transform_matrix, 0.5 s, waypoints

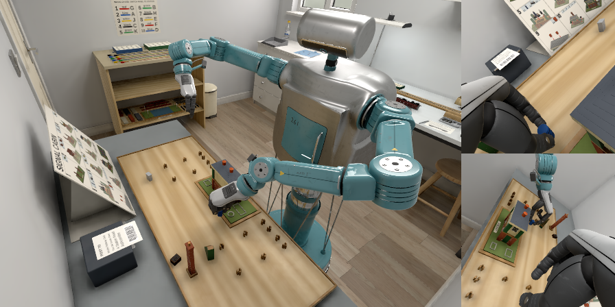R 484 -256 234, 0 0 -100, 33 94 0, 12, tips 15 28 124, 15 66 125, 6 44 74. L 560 92 70, -4 -20 -98, -97 25 -1, 3, tips 15 -35 124, 16 -61 125, 7 -45 64. Base. Camera 844 542 680, -46 -66 -59, -84 54 4
right matrix: -0.942 0.334 0.000 0.484 0.334 0.942 -0.003 -0.256 -0.001 -0.002 -1.000 0.234; gripper: 0.012; thumb: 0.015 0.028 0.124; index: 0.015 0.066 0.125; middle: 0.006 0.044 0.074
left matrix: -0.250 -0.967 -0.045 0.560 -0.946 0.254 -0.204 0.092 0.209 -0.009 -0.978 0.070; gripper: 0.003; thumb: 0.015 -0.035 0.124; index: 0.016 -0.061 0.125; middle: 0.007 -0.045 0.064
base: 0.000 0.000 0.000

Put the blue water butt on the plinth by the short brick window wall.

right matrix: -0.941 0.339 0.000 0.484 0.339 0.941 -0.005 -0.256 -0.001 -0.005 -1.000 0.233
left matrix: -0.250 -0.967 -0.054 0.519 -0.945 0.256 -0.203 0.093 0.210 0.000 -0.978 0.056; gripper: 0.000; thumb: 0.016 -0.045 0.122; index: 0.017 -0.051 0.122; middle: 0.007 -0.045 0.063
